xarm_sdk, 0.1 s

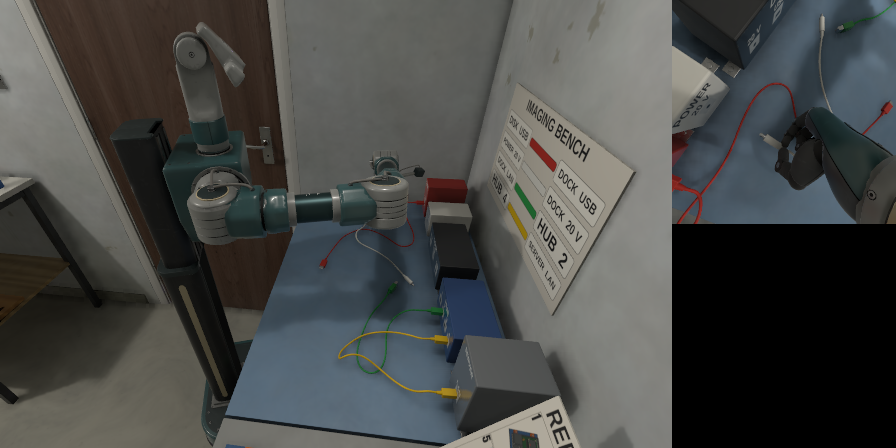R 541 129 861, 24 53 -82, -24 -78 -58, 0, tips 17 38 107, 19 53 109, 7 45 62, -10 43 56, -22 42 51. Base. Camera 198 -751 1509, 14 80 -59, 98 -19 -1
arm.set_servo_cartesian([540.6, 128.8, 860.7, -144.8, -3.5, -19.7])
arm.set_gripper_position(0)
arm.move_thumb(17.5, 38.0, 106.7)
arm.move_index(19.1, 52.6, 108.7)
arm.move_middle(6.8, 45.3, 62.2)
arm.move_ring(-9.9, 43.2, 55.7)
arm.move_little(-21.6, 41.5, 50.5)
base.move(0.0, 0.0, 0.0)

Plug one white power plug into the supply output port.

arm.set_servo_cartesian([541.0, 128.4, 858.4, -144.8, -3.6, -19.8])
arm.set_gripper_position(5)
arm.move_thumb(19.9, 54.9, 95.7)
arm.move_index(22.5, 36.1, 96.6)
arm.move_ring(-10.0, 43.4, 55.5)
arm.move_little(-20.9, 40.7, 51.2)
